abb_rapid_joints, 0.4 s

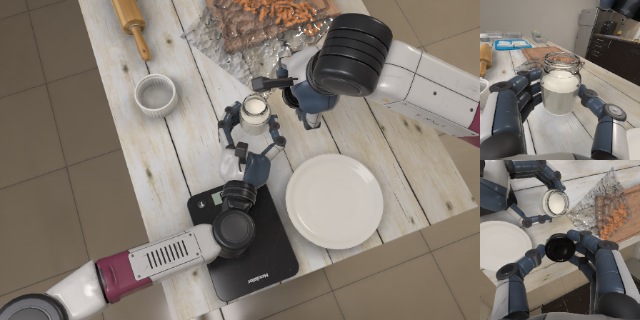R joints 137 32 88 82 98 94 -122, 677 -172 218, 33 1 -94, 94 -14 32, 43, tips 0 -31 144, 23 20 146, 0 30 146, -23 19 146. L joints 113 18 77 107 3 56 10, 703 -106 109, 85 -51 -15, -51 -86 0, 52, tips 0 35 144, 23 -35 146, 0 -34 146, -23 -33 146. Torso joints 119. Camera 407 28 830, 30 -10 -95, -35 -94 -1
T_ROB_R: MoveAbsJ [137.3,31.9,88.0,81.9,98.4,94.3,-121.7], vmax, fine, tool0;
T_ROB_R: g_MoveTo 43.0;
T_ROB_R: Set_thumb [0.0,-30.5,144.1];
T_ROB_R: Set_index [23.0,19.6,146.1];
T_ROB_R: Set_middle [0.0,30.2,146.4];
T_ROB_R: Set_ring [-23.0,19.2,146.1];
T_ROB_L: MoveAbsJ [113.4,18.2,76.6,106.8,3.4,56.1,9.5], vmax, fine, tool0;
T_ROB_L: g_MoveTo 51.7;
T_ROB_L: Set_thumb [0.0,35.3,144.3];
T_ROB_L: Set_index [23.0,-35.0,146.3];
T_ROB_L: Set_middle [0.0,-34.1,146.3];
T_ROB_L: Set_ring [-23.0,-33.2,146.3];
Set_torso [118.8];

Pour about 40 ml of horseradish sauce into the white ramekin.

T_ROB_R: MoveAbsJ [138.7,40.6,87.4,95.2,90.2,86.4,-107.6], vmax, fine, tool0;
T_ROB_R: g_MoveTo 28.1;
T_ROB_R: Set_thumb [0.0,0.3,131.5];
T_ROB_R: Set_index [23.0,2.9,140.0];
T_ROB_R: Set_middle [0.0,10.7,141.3];
T_ROB_R: Set_ring [-23.0,2.6,140.0];
T_ROB_L: MoveAbsJ [116.4,26.6,74.0,105.7,4.7,47.6,7.5], vmax, fine, tool0;
T_ROB_L: g_MoveTo 37.2;
T_ROB_L: Set_thumb [0.0,2.2,133.0];
T_ROB_L: Set_index [23.0,-17.1,142.8];
T_ROB_L: Set_middle [0.0,-16.1,142.4];
T_ROB_L: Set_ring [-23.0,-14.4,142.3];
